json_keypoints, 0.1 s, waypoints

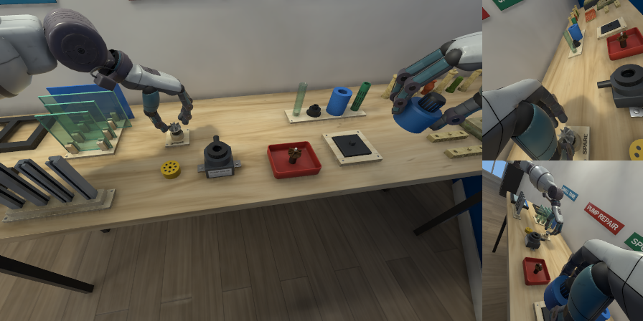R 579 -307 1045, 9 19 -98, 40 89 21, 49, tips 22 22 153, 30 93 155, 5 90 155. L 679 224 916, 0 0 -100, -70 72 0, 39, tips 21 -29 153, 30 -88 155, 6 -89 154. Camera 246 5 1264, 65 4 -75, 7 -100 0
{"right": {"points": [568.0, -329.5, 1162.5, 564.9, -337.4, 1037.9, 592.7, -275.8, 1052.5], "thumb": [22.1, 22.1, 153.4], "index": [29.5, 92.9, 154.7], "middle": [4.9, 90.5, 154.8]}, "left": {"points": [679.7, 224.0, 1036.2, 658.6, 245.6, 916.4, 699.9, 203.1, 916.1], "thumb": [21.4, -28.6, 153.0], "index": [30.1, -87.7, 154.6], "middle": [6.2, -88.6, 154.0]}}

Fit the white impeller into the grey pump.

{"right": {"points": [567.0, -329.5, 1163.0, 567.0, -331.2, 1040.0, 588.9, -282.4, 1051.5], "thumb": [26.2, 67.1, 139.3], "index": [29.0, 63.4, 146.7], "middle": [6.6, 73.7, 149.7]}, "left": {"points": [679.8, 223.6, 1030.4, 663.6, 240.5, 910.5, 694.8, 207.6, 910.2], "thumb": [21.5, -34.7, 153.1], "index": [30.1, -78.1, 154.6], "middle": [6.2, -80.9, 154.0]}}
